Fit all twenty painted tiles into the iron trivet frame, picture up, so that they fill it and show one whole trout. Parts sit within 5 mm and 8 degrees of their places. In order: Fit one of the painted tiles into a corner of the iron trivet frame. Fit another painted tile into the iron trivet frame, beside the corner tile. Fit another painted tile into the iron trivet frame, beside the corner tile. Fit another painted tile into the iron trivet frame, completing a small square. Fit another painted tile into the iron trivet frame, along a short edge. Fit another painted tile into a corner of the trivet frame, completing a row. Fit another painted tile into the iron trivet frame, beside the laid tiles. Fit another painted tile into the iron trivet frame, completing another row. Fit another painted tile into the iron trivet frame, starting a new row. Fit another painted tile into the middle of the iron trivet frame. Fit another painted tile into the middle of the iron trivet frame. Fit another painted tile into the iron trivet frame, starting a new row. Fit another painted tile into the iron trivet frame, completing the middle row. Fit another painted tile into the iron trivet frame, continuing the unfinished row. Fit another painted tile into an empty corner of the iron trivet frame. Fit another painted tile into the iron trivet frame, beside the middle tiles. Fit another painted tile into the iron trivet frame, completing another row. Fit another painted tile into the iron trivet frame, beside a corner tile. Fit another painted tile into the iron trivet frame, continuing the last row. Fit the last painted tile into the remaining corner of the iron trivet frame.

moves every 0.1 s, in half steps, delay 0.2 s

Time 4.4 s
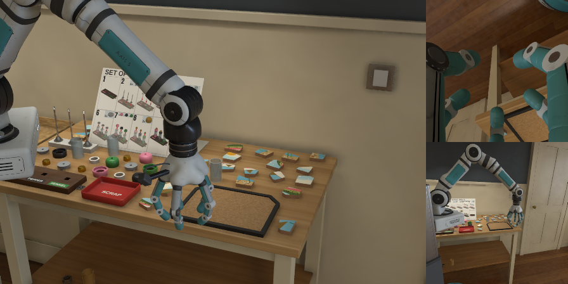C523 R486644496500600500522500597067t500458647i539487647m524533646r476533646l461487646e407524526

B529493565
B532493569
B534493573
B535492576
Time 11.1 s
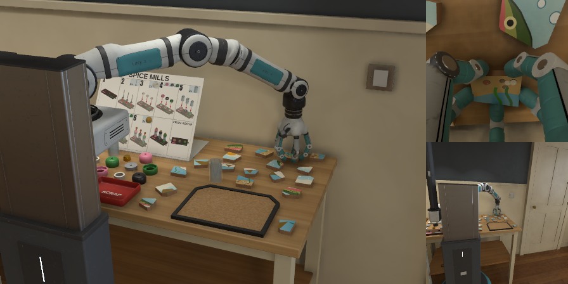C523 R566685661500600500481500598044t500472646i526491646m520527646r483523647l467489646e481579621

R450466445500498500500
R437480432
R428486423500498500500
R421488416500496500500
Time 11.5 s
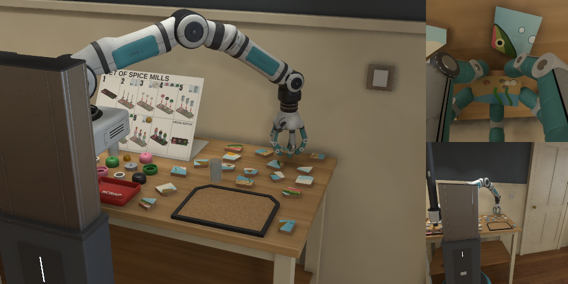C523 R559679654500600500481500598044t500472646i526491646m519527646r483523647l467489646e479564617

R417490411498496501500
R416492412498496501500
R417492411498496501500
R417492411498496501500
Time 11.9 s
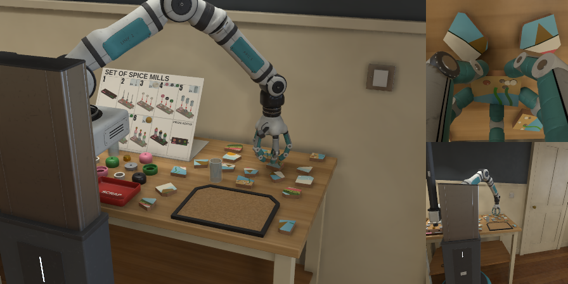C523 R541676633501600501478500598044t500472646i526491646m519527646r483523647l467489646e470541607

R419492413
R419494413499496503500
R417498411
R417504411500496500500i492506496r509489494l512504495
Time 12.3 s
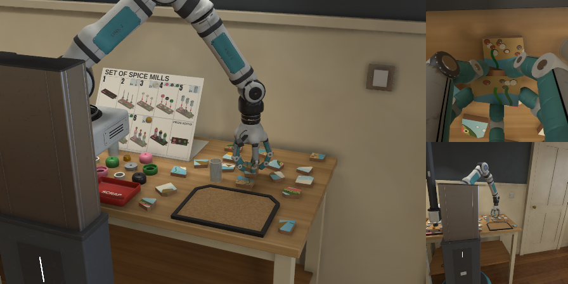C523 R523675614501600500476500597044t500472646i526491646m519527646r483523647l467489646e462530597

R419506413500496500500
R420506414498496501500
R420506414498496501500
R419508413
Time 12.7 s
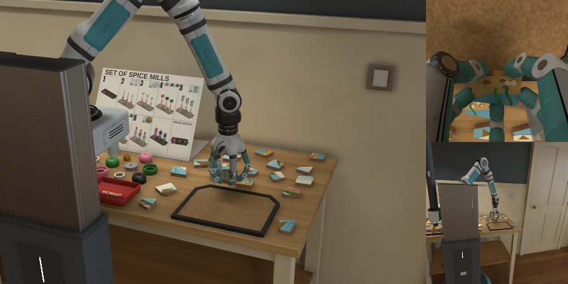C523 R507676596501600501473499596044t500472646i526491646m519527646r483523647l467489646e457524590

R421510416498496501500
R426510420t500507497m491491495
R443510437498498501500
R463510460
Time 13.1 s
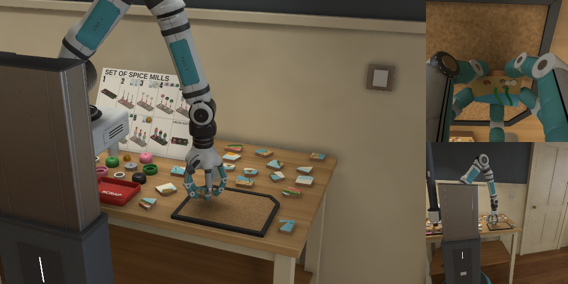C523 R487678575500600501470499595044t500472646i526491646m519527646r483523647l467489646e451520577

R482506481
R494502495
hold
hold
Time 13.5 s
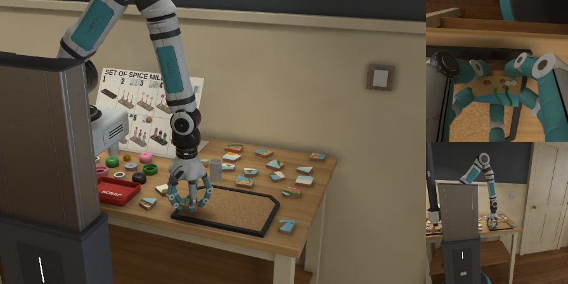C523 R480680567500600500469500595044t500472646i526491646m519527646r483523647l467489646e451520573

hold
hold
hold
hold
